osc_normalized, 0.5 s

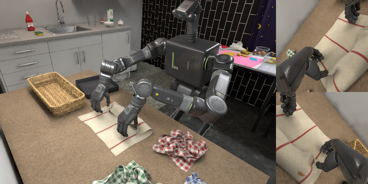R 598 -124 39, -20 -4 -98, 96 19 -21, 40, tips 15 19 124, 21 74 125, 4 75 125, -12 75 122, -28 76 109. L 599 95 40, -21 6 -98, -94 26 21, 41, tips 15 -19 124, 21 -74 125, 4 -74 125, -12 -74 122, -27 -77 109. Base. Camera 1006 583 603, -59 -64 -50, -75 66 4

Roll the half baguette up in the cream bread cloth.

[0.084, -0.010, 0.046, 0.000, 0.000, 0.000, 0.14, 0.000, 0.000, 0.000, 0.000, 0.000, 0.000, 0.000, 0.000, 0.000, 0.000, 0.000, 0.000, 0.000, 0.000, 0.000, 0.085, -0.008, 0.046, 0.000, 0.000, 0.000, 0.16, 0.000, -0.006, 0.000, 0.000, 0.000, 0.000, 0.000, 0.000, 0.000, 0.000, 0.000, 0.000, 0.000, 0.000, 0.000, 0.000, 0.000, 0.000]
